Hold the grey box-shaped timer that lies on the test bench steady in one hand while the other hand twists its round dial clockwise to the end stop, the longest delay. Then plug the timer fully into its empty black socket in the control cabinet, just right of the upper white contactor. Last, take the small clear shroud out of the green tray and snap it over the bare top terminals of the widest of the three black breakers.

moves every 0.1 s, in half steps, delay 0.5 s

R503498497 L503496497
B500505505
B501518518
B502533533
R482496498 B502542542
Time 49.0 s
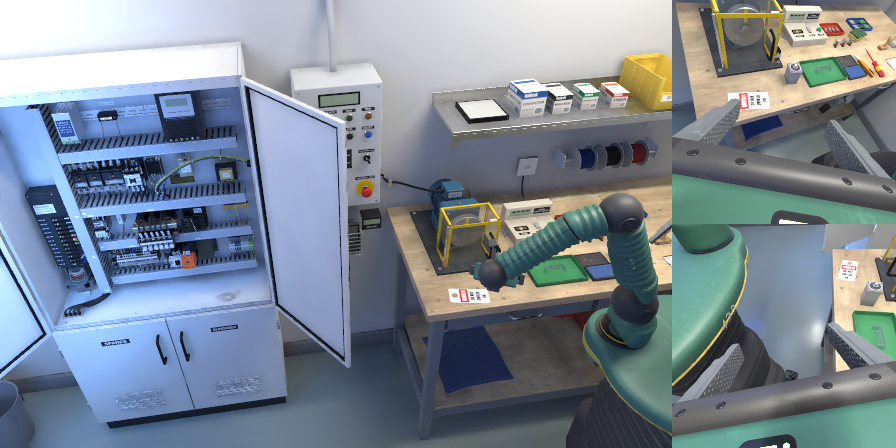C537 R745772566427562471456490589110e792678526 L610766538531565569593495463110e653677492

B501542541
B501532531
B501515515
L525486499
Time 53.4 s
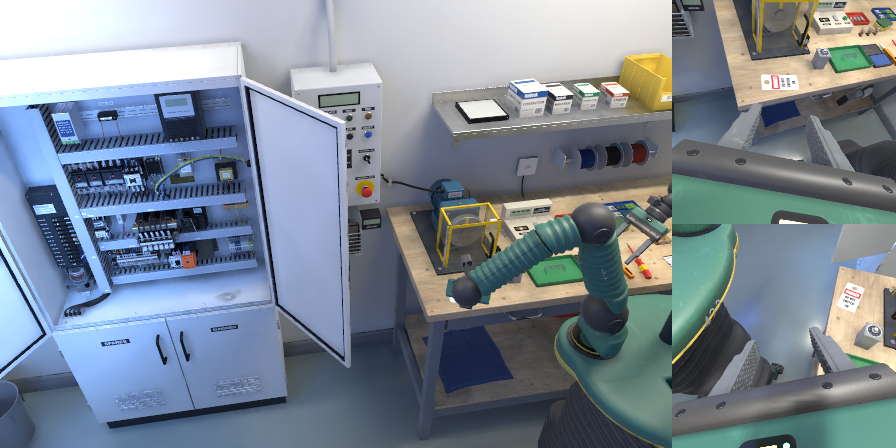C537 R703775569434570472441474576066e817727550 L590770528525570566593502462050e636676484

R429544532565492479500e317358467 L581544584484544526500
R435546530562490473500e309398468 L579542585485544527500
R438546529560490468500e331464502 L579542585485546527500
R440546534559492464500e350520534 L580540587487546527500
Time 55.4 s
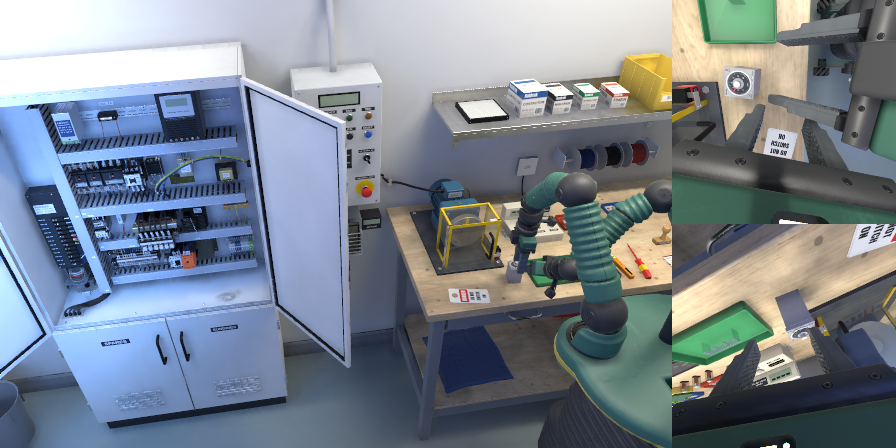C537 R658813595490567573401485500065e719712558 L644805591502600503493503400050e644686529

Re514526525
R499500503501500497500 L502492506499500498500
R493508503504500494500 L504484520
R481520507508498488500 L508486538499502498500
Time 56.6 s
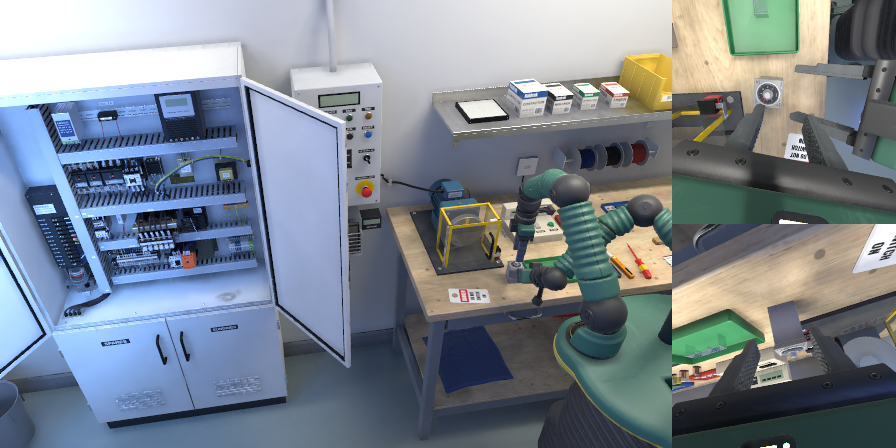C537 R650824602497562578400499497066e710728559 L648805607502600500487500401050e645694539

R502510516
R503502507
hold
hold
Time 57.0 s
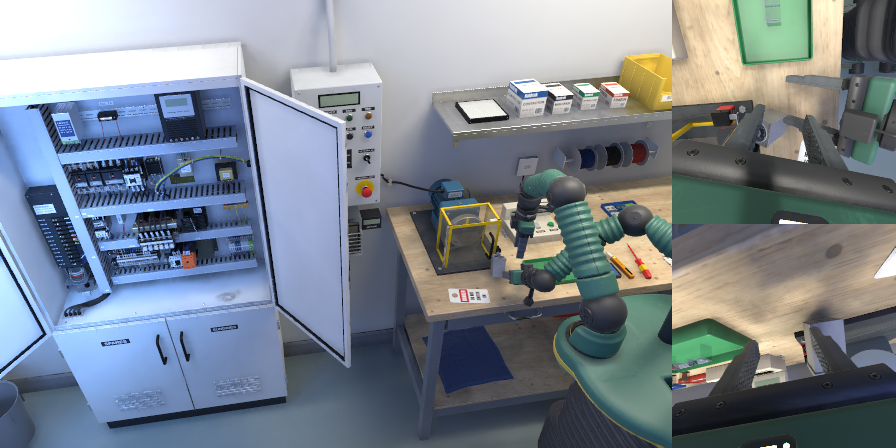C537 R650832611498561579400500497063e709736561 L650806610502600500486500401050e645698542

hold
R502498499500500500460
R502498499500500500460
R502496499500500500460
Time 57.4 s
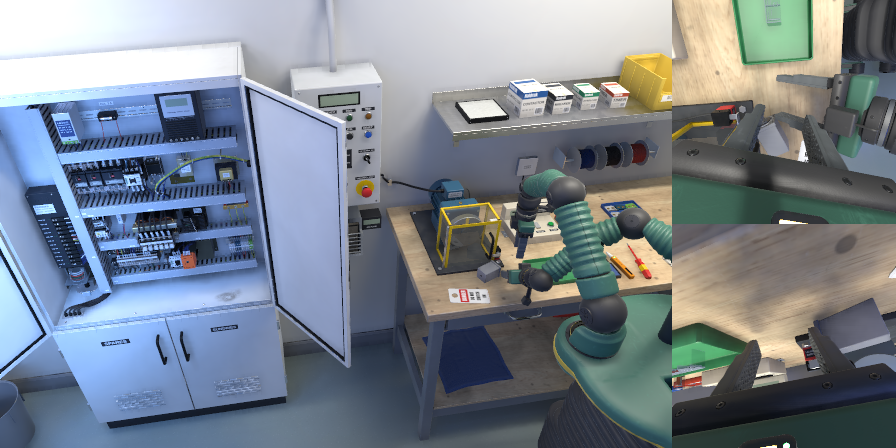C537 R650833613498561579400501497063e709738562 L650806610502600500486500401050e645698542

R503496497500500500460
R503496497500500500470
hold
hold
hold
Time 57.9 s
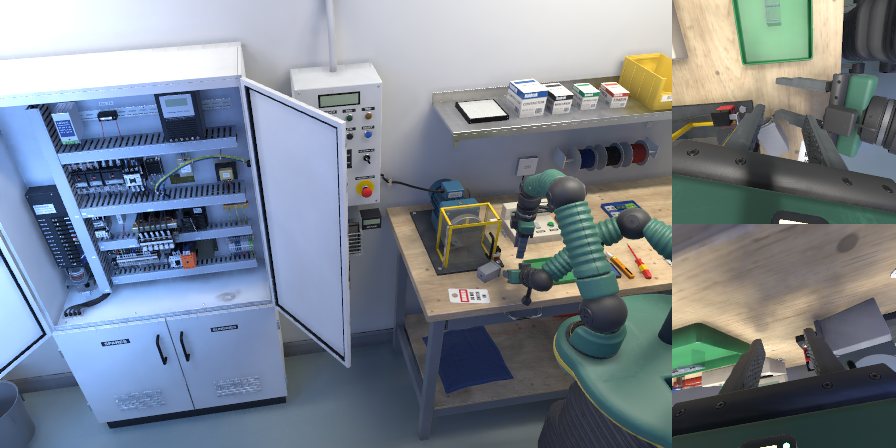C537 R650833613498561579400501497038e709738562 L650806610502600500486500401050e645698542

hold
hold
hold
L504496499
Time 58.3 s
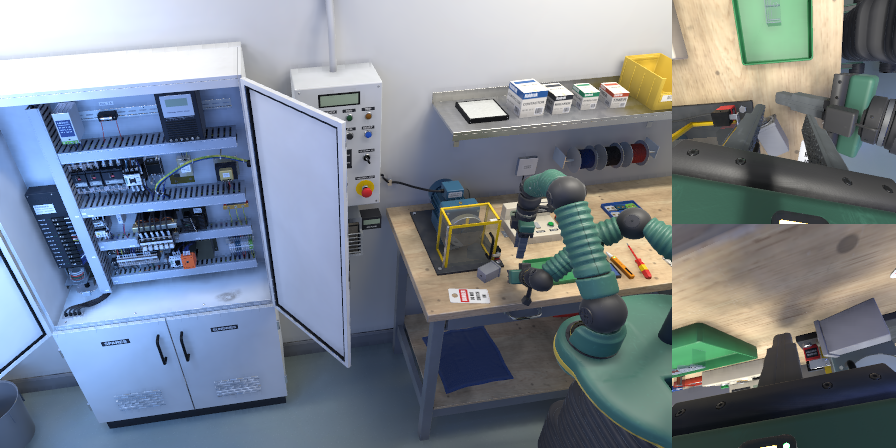C537 R650833613498562579400501497000e709738562 L650806610502600500486500401050e645698542

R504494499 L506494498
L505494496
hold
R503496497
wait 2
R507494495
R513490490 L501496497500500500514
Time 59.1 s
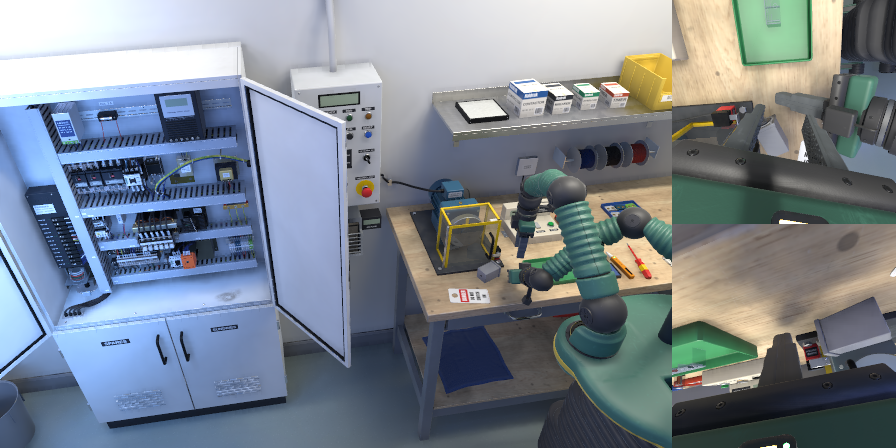C537 R650832613498562579400501497000e710738562 L650805610502600500486500401050e645697542

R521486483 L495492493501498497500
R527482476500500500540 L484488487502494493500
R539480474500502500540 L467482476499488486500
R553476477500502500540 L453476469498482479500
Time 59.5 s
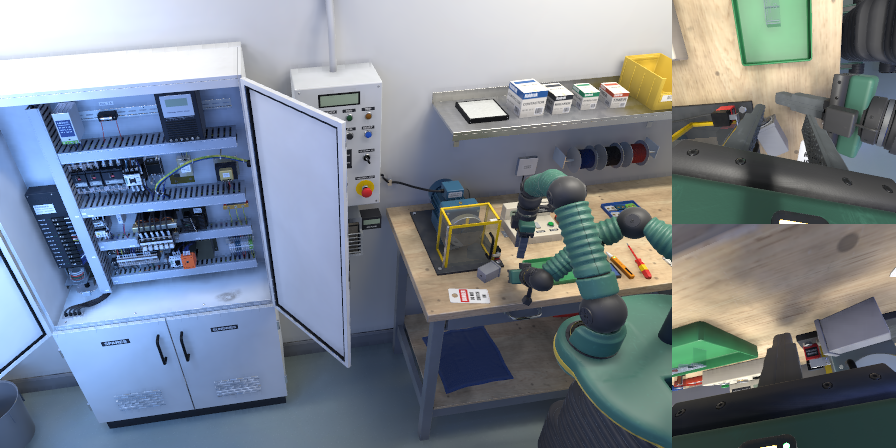C537 R650832612498562579400501497000e710737562 L650805610502600500486500401050e645697542

R564478483500504500540 L446478468499480475500
R572480491500506500531e541468516 L448484471500478474500
R581482498500506500500e546470518 L453496480504478473500
R587482502500506500500e547468516 L462506485504478473500
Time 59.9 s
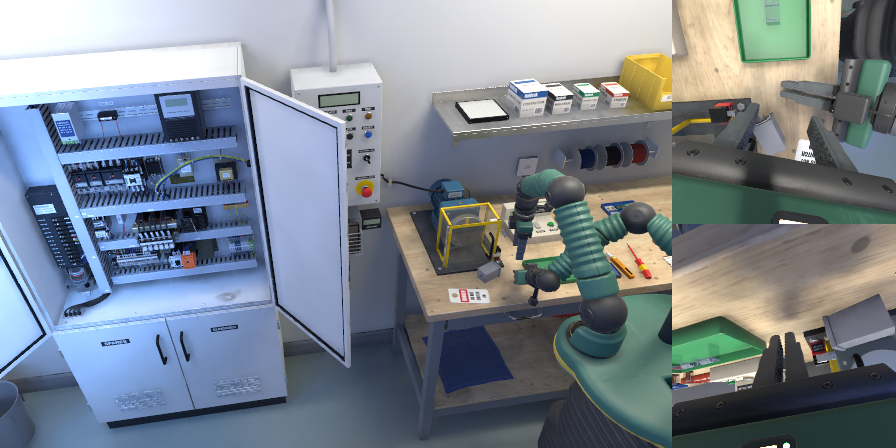C537 R657829608498562579400500497028e712732562 L645803607509600500492501400064e642696539

R588484506500508500500 L464514491503478471500
R589486508500510500500 L467516492505480470500e431538482
R588488510500508500500 L465518492506480472500
R586492511500508500500 L465518492506478472500
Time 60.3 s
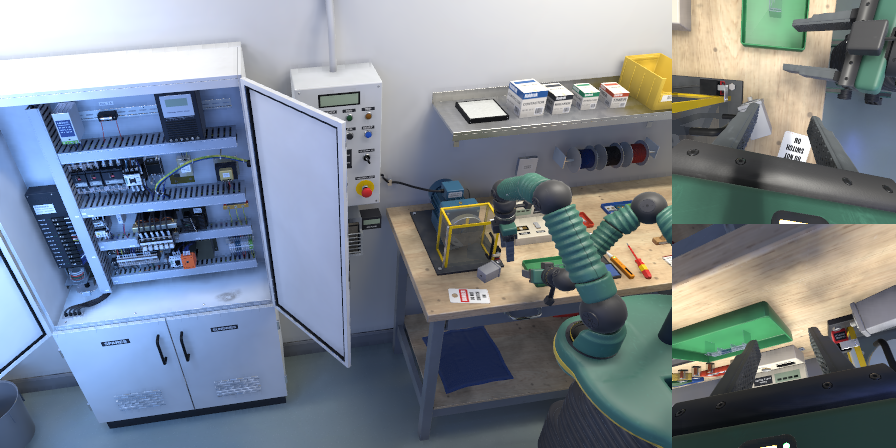C537 R670826606499562579400500499066e720725565 L635801602526597503506502400064e630696533

R588494510500508500500 L468520495506478472500
R589494512500510500500 L470524501507478474500
R587494513500510500500 L474536510509478473500
R585496514500508500500 L478548520511480474500
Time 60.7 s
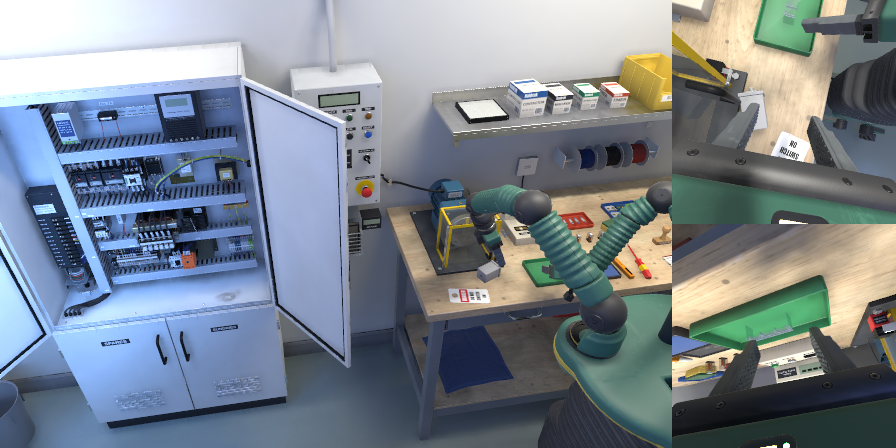C537 R688823608503562579400500504066e730718568 L627805601544589512522502402064e617702529

R575496511500506500500 L480556525510480477500
R564496509500506500500 L483554528509482479500
R548496507499506498500 L491542521509486484500
R532496505 L494526513507490491500
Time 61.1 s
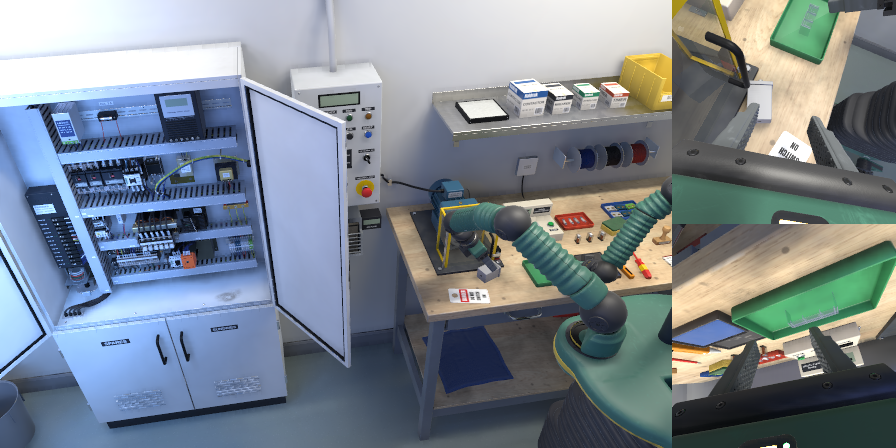C537 R706822611508562578401499510066e740713569 L620811601558578524537501407064e605712525

L498510505
R507498497
L504496499
hold
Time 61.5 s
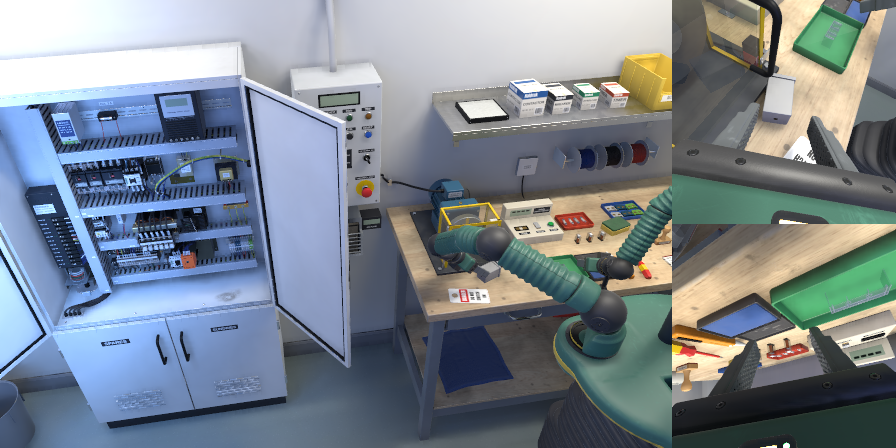C537 R719822613511562578401499514066e747711569 L616822607566566536548500412064e597729525

L504496499500500500500
L504498500500500500495
L509502501
L515510505
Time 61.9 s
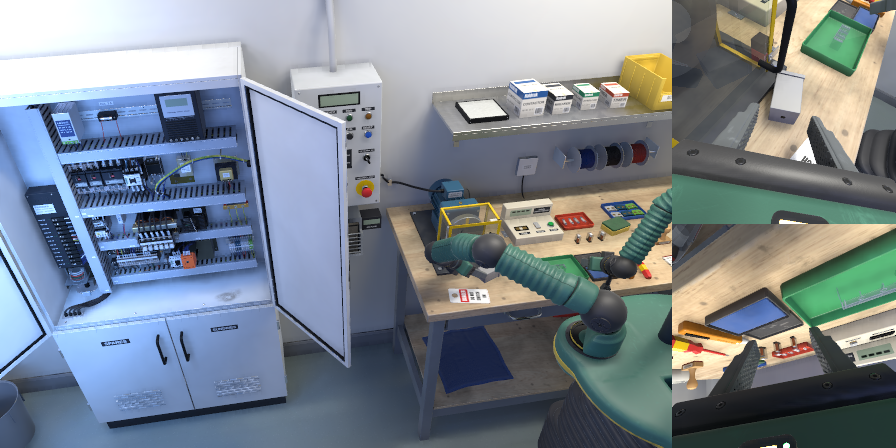C537 R720822613512562578401500515066e748710569 L616824608566564538550500413064e596731525

L523516510
L529520512
L529520512500498500500
L526518511
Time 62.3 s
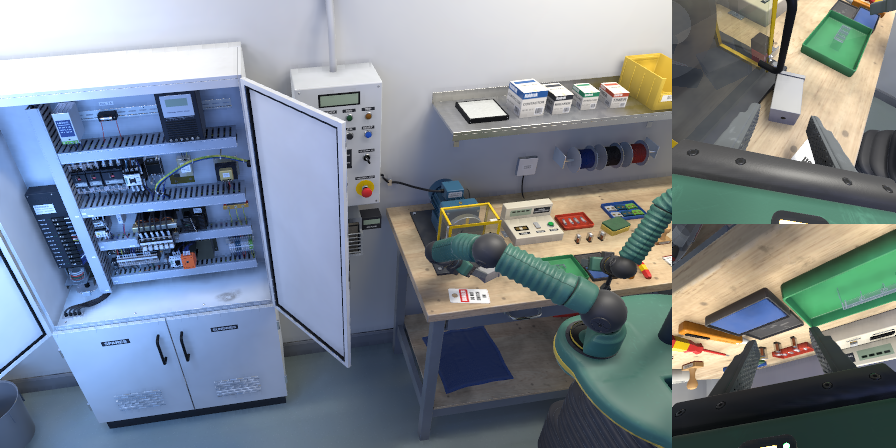C537 R720822613512562578401500515066e748710569 L617825608566564538550500413059e596731525

L521514509
L515508505
L510504503
hold
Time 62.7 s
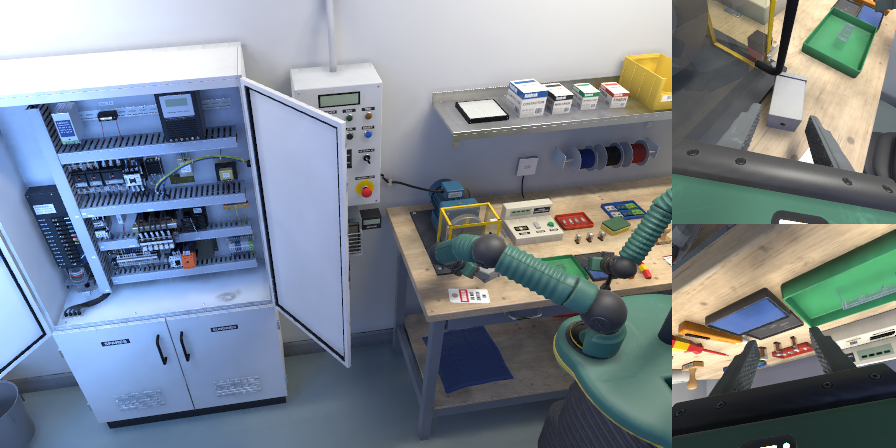C537 R720822613512562578401500515066e748710569 L622830611566564539550500414059e597734528

hold
L502496499500500500495
hold
L503496497500500500495
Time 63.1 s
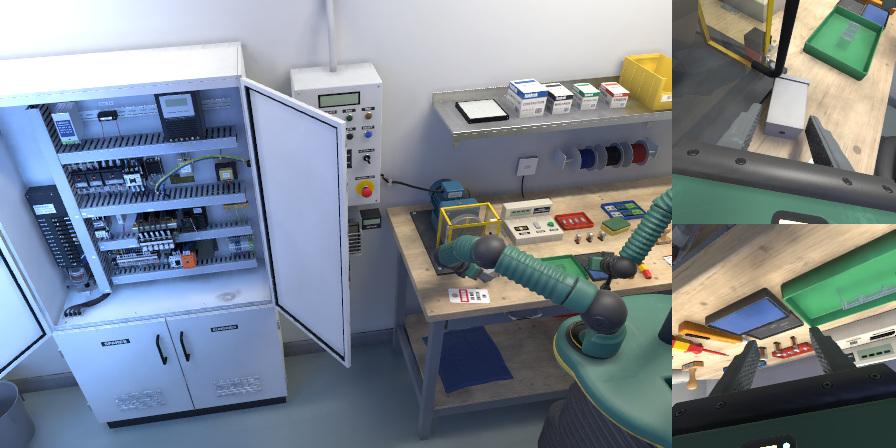C537 R720822613512562578401500515066e748710569 L624832612566564539551500414059e598736530

hold
L502496499500500500495
hold
L502498499500500500495
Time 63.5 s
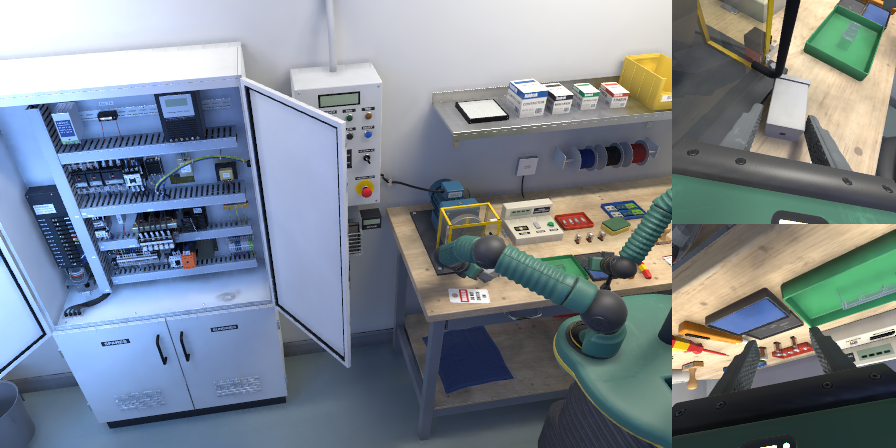C537 R720822613512562578401500515066e748710569 L624832613566564539551500414054e598736530

hold
hold
hold
L503496492500500500495
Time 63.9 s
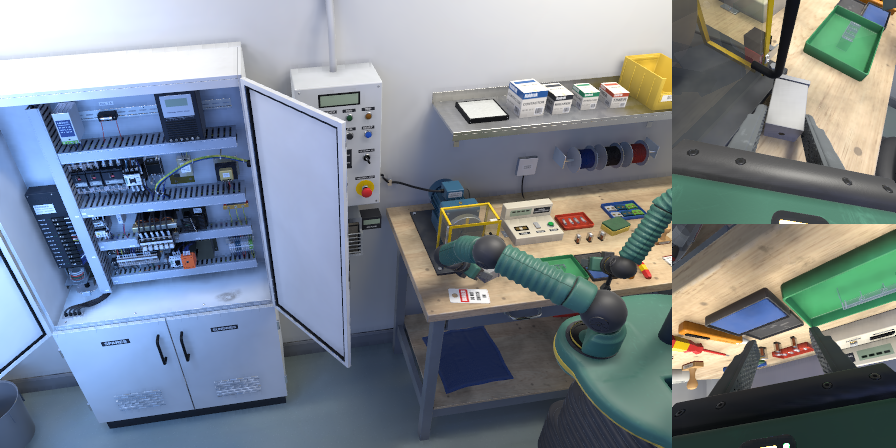C537 R720822613512562578401500515066e748710569 L624832613566564539551500414045e598736530

L507496486
L514496475500502500500
L521494466500506500500
L532494461500514500500
L543494462500522500500
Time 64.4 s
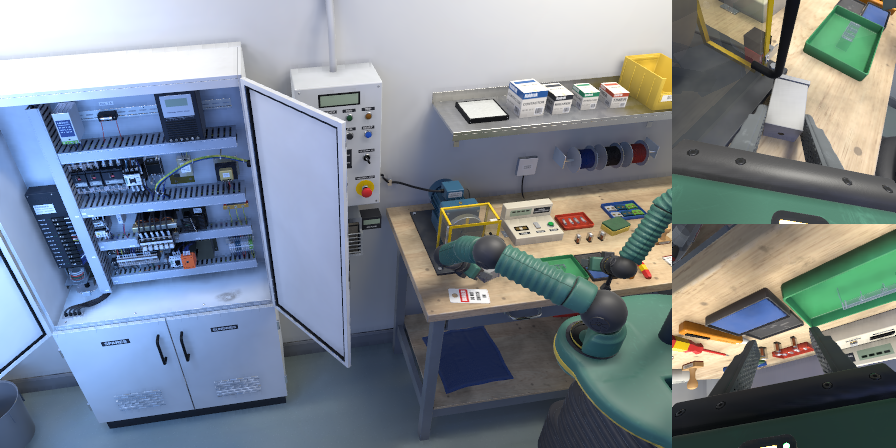C537 R720822613512562578401500515066e748710569 L624832612566564539551500414043e598736530

L550494463500526500500e505498507
L551496465500528500500
L540498471502524499500
L529500480500516500500
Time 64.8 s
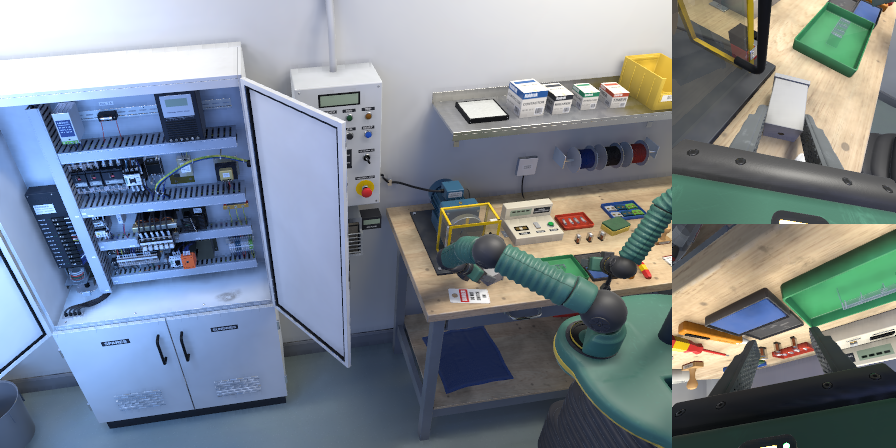C537 R720822613512562578401500515066e748710569 L628832606568564536546500411043e597733527

L517498489500508500500
L509500494
hold
L502500499500500500520
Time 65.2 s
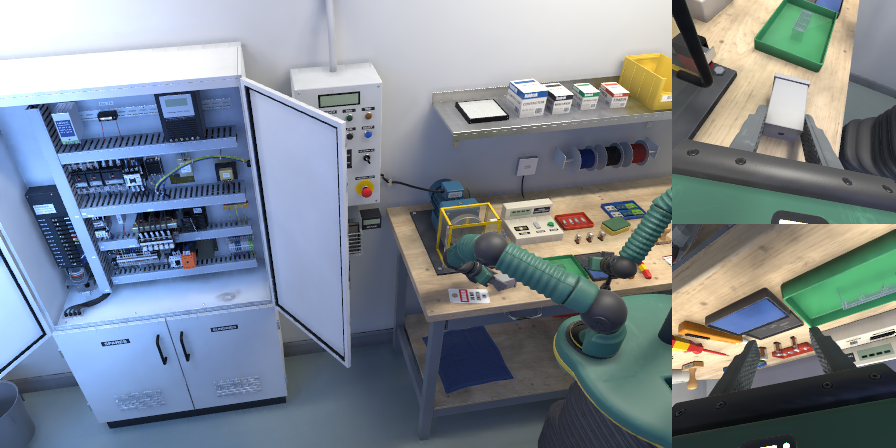C537 R720822613512562578401500515066e748710569 L638832600573564523530500404043e598733529

hold
hold
R502496499
L503496497
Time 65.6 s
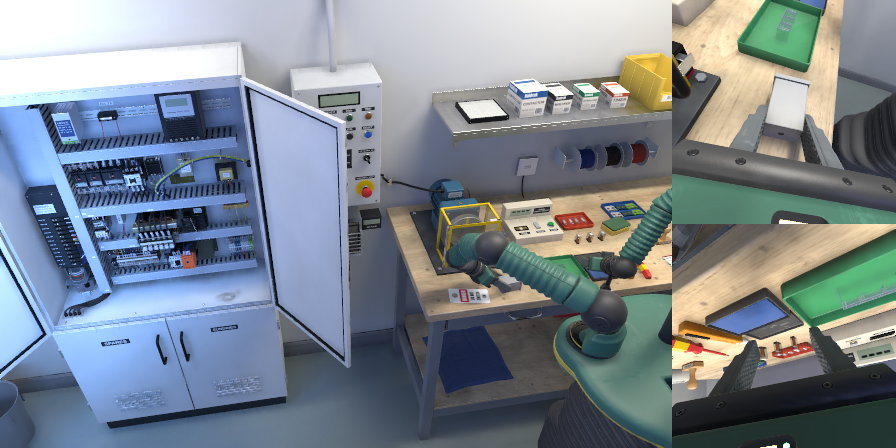C537 R720822613512562578401500515066e748710569 L639832598574564520526500403043e599733530

Le489512489
Le480522478
Le477530475
L502496499501500502500e484522481
L502496499497500510500e498496494
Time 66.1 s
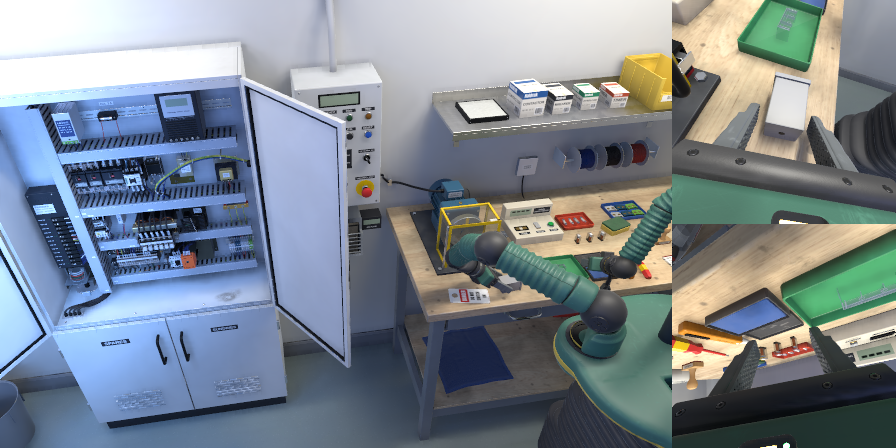C537 R720822613512562578401500515066e748710569 L639832598574564520526500403063e599733530

L504496499495500519500
L504498499492500533500
L506498498489500543500
L506498498486500551500
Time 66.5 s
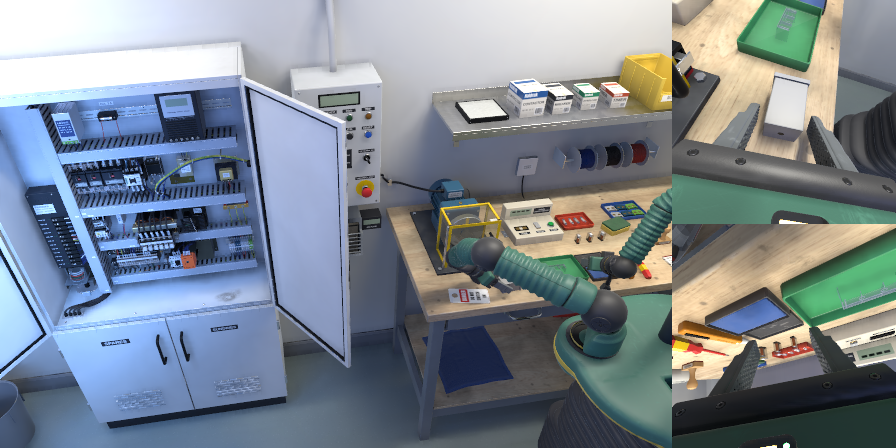C537 R720822613512562578401500515066e748710569 L639832598574564520526500403063e595737525

L504498499485500555500
L504498500486500557500
L504496499486500557500
L502498499484500558500
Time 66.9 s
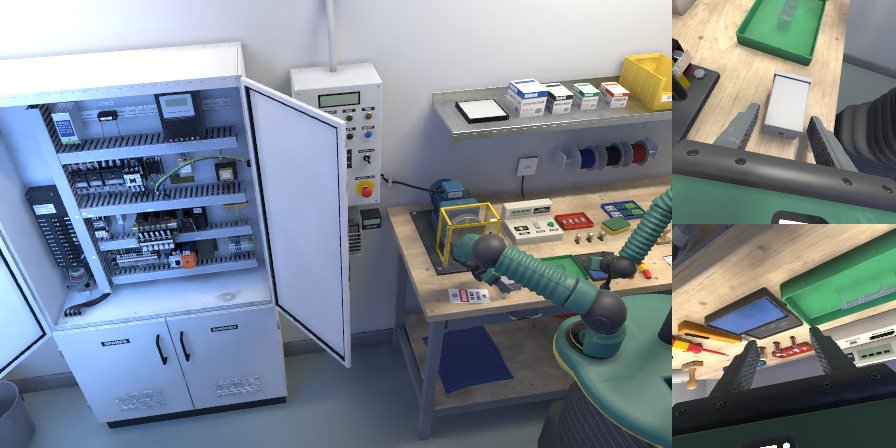C537 R720822613512562578401500515066e748710569 L639833598562577517526500403063e601725529

L502498499484500558500
L502500499484500558500
L502502499484500558500e638518540
L502502499484500558500
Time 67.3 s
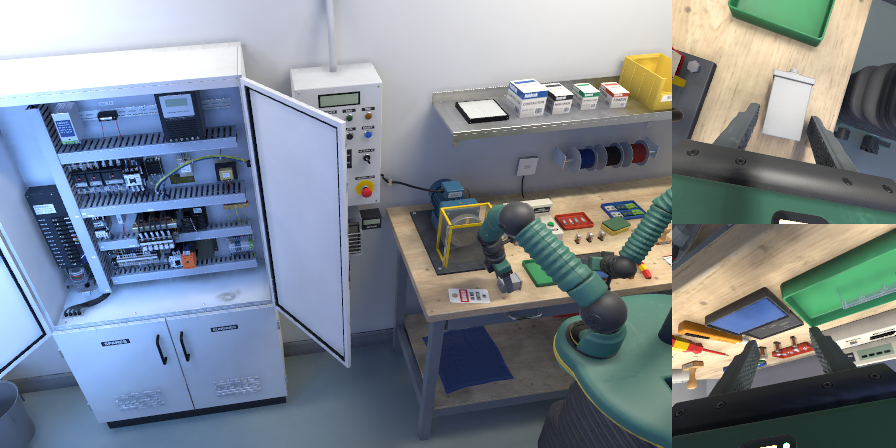C537 R720822613512562578401500515066e748710569 L640833598528596508526500403063e624708541

L499502498484500558500
L499502498485500555500
L501502497488500550500
L501502497491500538500
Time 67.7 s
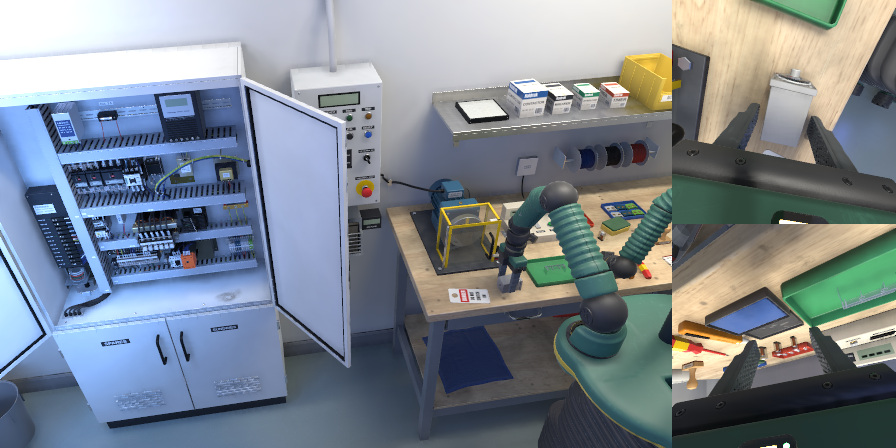C537 R720822613512562578401500515066e748710569 L640834598489599497526500403063e654706551

L500500496494500524500
L499500496
hold
hold
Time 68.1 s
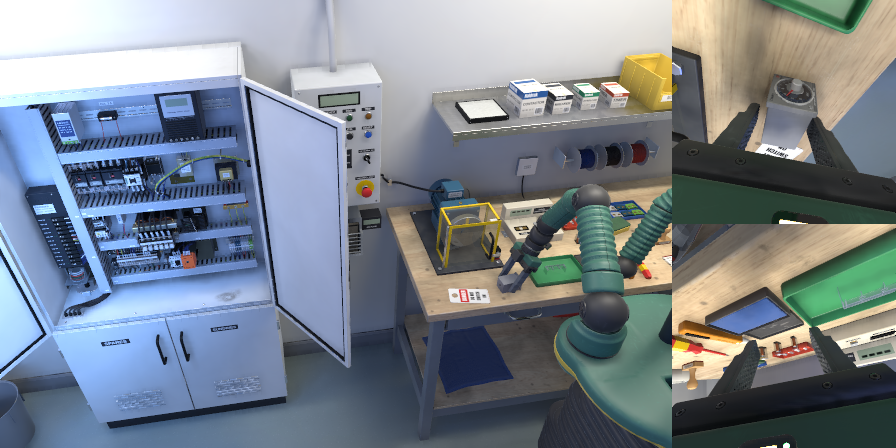C537 R721822613512562578401500515066e748710569 L641835599449585486526500404063e676718556

hold
hold
hold
hold
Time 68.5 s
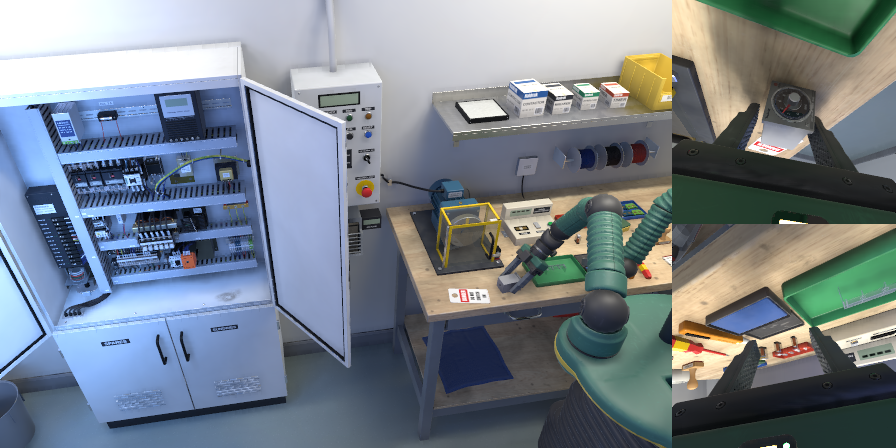C537 R721822613512562578401500515066e748710569 L641835599441579484527500404063e681723557

L497498497
hold
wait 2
L501496497501500502495
hold
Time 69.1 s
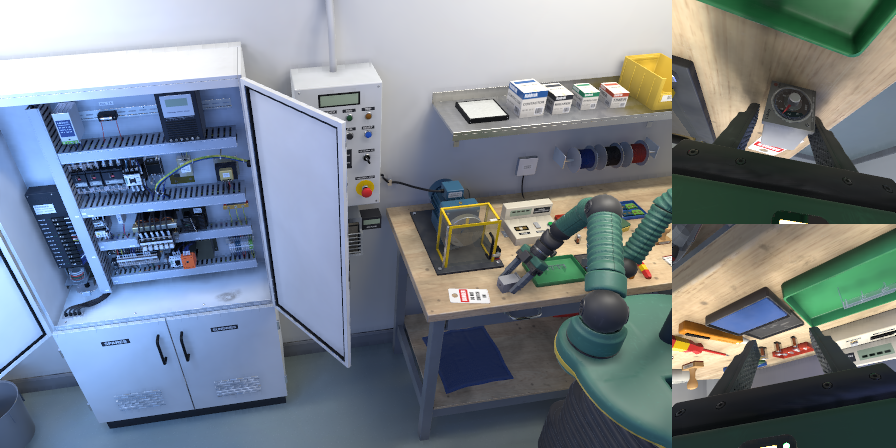C537 R721822613512562578401500515066e748710569 L641835599441579484526500404063e681723557

L499498498500500500495
L499498498
L499498498500500500495
hold
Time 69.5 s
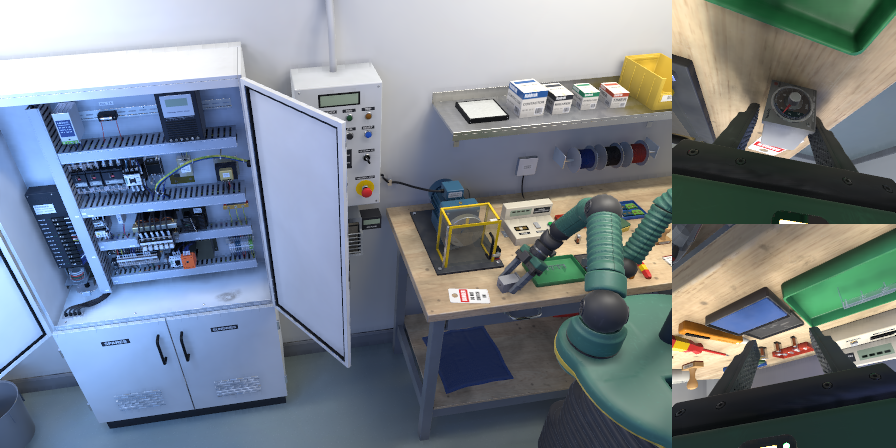C537 R721822613512562578401500515066e748710569 L640835599441579484526500404058e681723557

L501496497500500500495
hold
L499496498500500500495
hold
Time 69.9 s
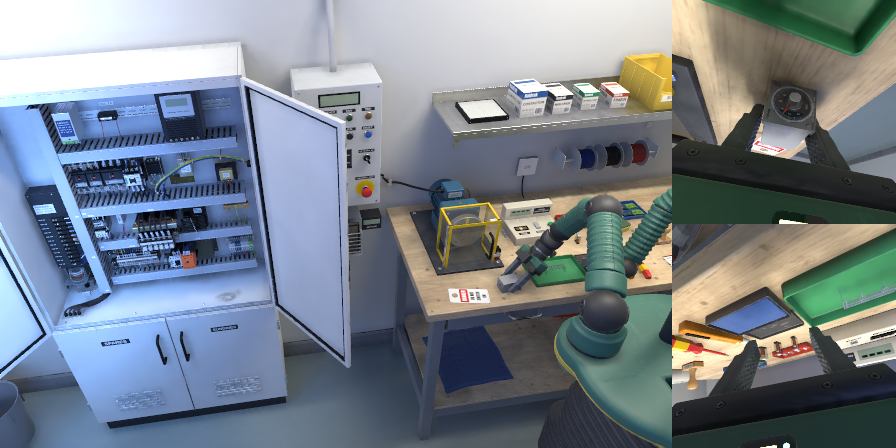C537 R721822613512562578401500515066e748710569 L640835599440579484526500404048e681723557

hold
L501490497502500495500
L505482496504502488500
L507476497505502474500
L509476496507502463500
L512480497509504451500
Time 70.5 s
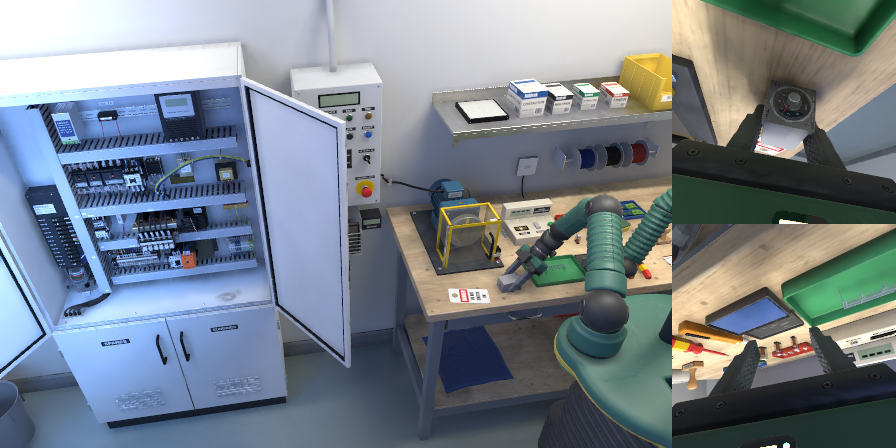C537 R721822613512562578401500515066e748710569 L640835599441579484526500404047e681723557

L514486497510504444500
L514490499511504440500e371460474
L514492499511504440500
L514492499511504440500
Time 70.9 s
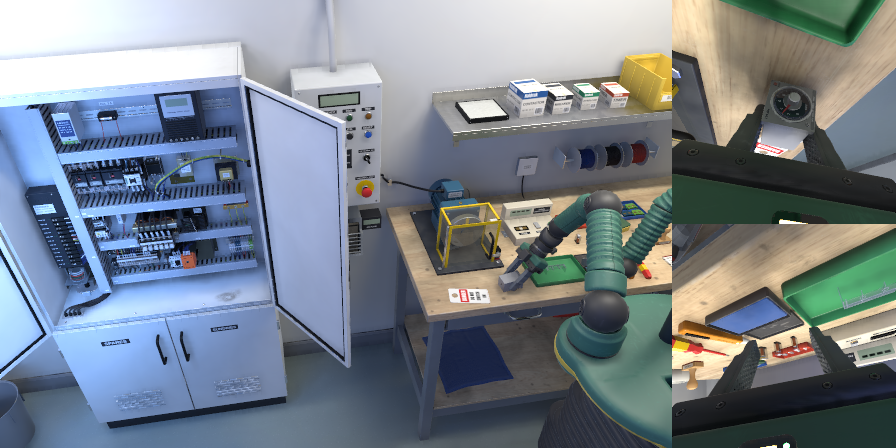C537 R721822613512562578401500515066e748710569 L642832599454588488525499403047e674713554

L516494498512504439500
L516496498512504439500
L516496498512504439500
L517496500512504439500
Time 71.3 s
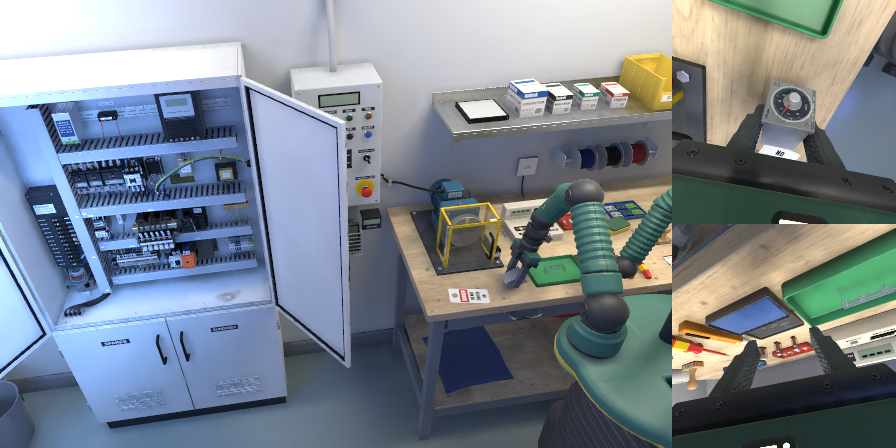C537 R721822613512562578401500515066e748710569 L645830598492600495521497402047e651704548

L519498499512504439500
L518498497511504440500e395608464
L516500498510504444500
L510502498509502458500
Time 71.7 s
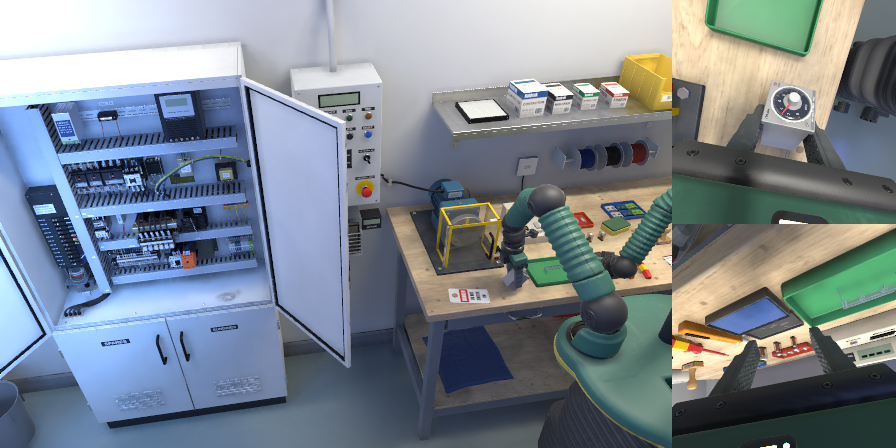C537 R720822613512562578401500515066e748710569 L648830598528596502517497402047e624709541

L510506498507500474500
L508506499504500488500
L506508498
L501506497
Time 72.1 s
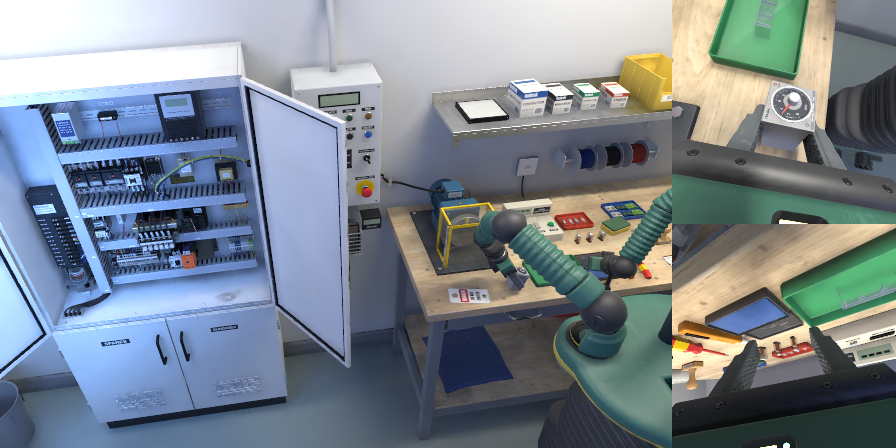C537 R720822613512562578401500515066e748710569 L651830598565576508513499401047e603728534

L501502497
hold
hold
hold
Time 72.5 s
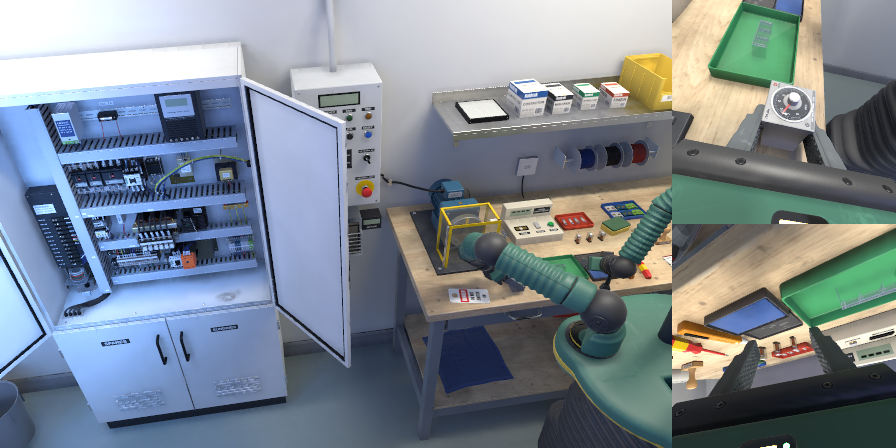C537 R720822613512562578401500515066e748710569 L652832598577563510512501401047e600737532

L504500499500500500519
hold
hold
hold
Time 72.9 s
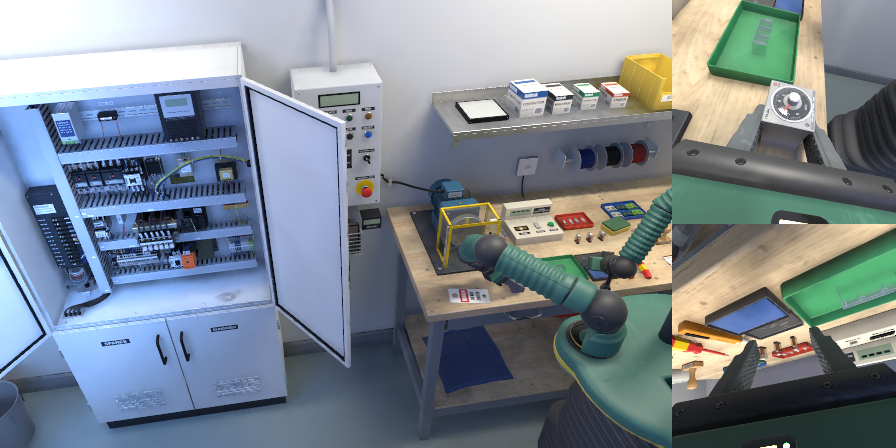C537 R720822613512562578401500515066e748710569 L652833598577563510512500401047e600737532

R499498496 L501492497
R485496489503498501500 L499486496500500504500
R465496477503494501500 L497476497499502509500
R438494464500490500500 L494462496499504513500
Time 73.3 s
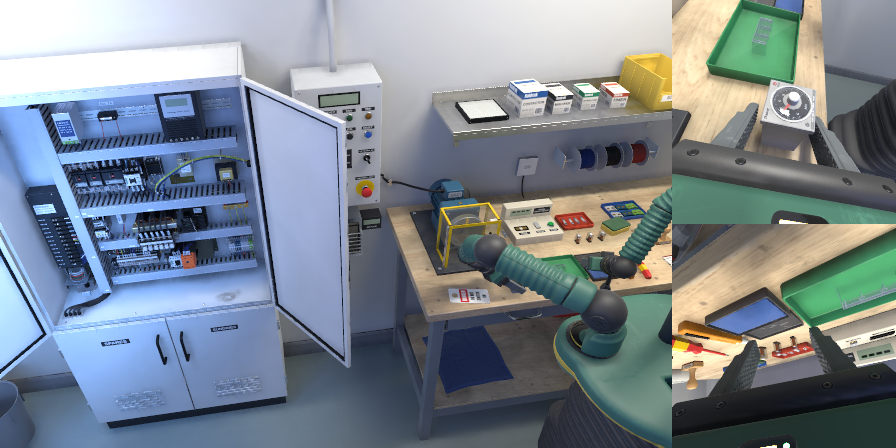C537 R720822613512562578401500515066e748710569 L652833598577563510512500401066e600738532

R417492453500488500500 L490450497499504520500
R403492444500484500500 L492444497500506528500
R395492441500482500500e440520489 L494444496500508537500
R395492441502482499500e439522488 L497448497499510546500
R395492442501484502500 L499452498497510553500
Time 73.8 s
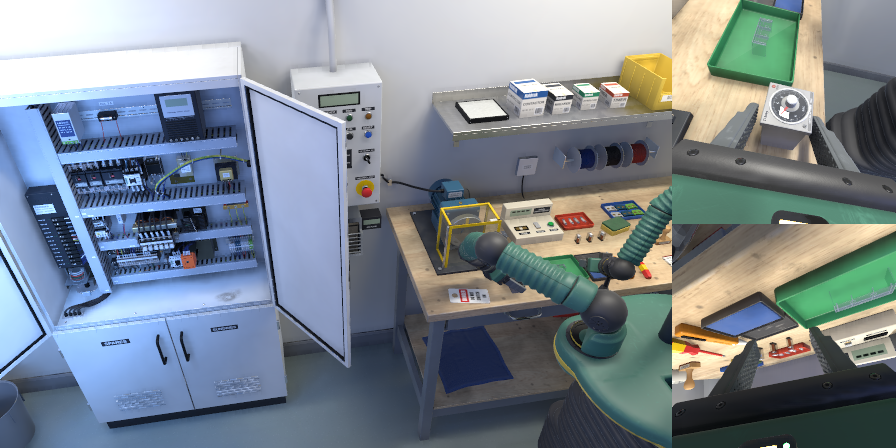C537 R715822610509561578401500512066e743711569 L651830598574566509512500401066e601732532

R398494448501486502500 L504458499498512555500
R399494456500488500500 L506462500499512556500
R402496464500490500500 L506468500498512555500
R407494470 L504472500498510548495
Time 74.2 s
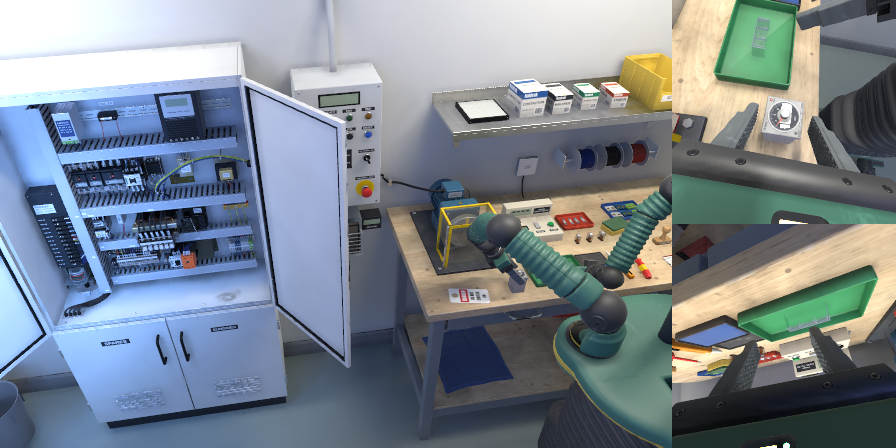C537 R694821599501561579400500501066e730715566 L649819598558581506507502400066e612712533

R414496474501496502500 L504480499499506535500e561482508
R423496479501496502500e464530486 L504486500501504523495e535492506
R442498484500496500500e480532499 Le517498504
R467498492e495528509 L501498497500502504495
